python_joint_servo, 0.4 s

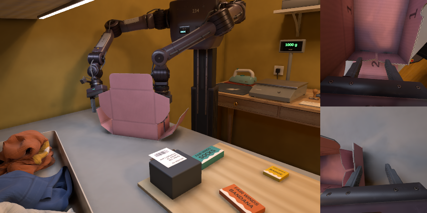R joints 78 63 -115 80 -30 12 105, 545 -352 101, 32 32 -89, 17 -94 -28, 58. L joints 80 6 -114 70 -63 -2 75, 488 10 86, 1 0 -100, -99 -15 -1, 58. Torso joints 862. Base. Camera 1333 521 442, -81 -50 -29, -52 86 -4
right.servo_j([1.367, 1.094, -2.004, 1.405, -0.516, 0.202, 1.827])
right.gripper.move(0.058)
left.servo_j([1.391, 0.100, -1.990, 1.214, -1.096, -0.031, 1.302])
left.gripper.move(0.058)
torso.move(0.862)
base.move(0.000, 0.000, 0.000)

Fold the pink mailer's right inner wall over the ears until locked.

right.servo_j([1.292, 1.049, -1.991, 1.403, -0.408, 0.306, 1.922])
left.servo_j([1.385, 0.096, -1.994, 1.201, -1.092, -0.024, 1.293])
torso.move(0.860)
